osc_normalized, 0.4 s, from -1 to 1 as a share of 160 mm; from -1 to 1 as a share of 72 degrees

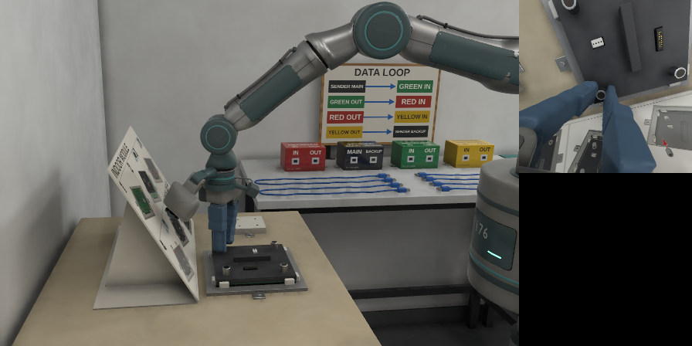R 727 -126 41, 0 0 -100, 57 82 0, 14. Base. Camera 822 932 498, -16 -95 -27, -99 16 2

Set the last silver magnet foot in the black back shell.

[-0.002, 0.006, 0.004, 0.000, 0.000, 0.025, 0.35, 0.000, 0.000, 0.000]
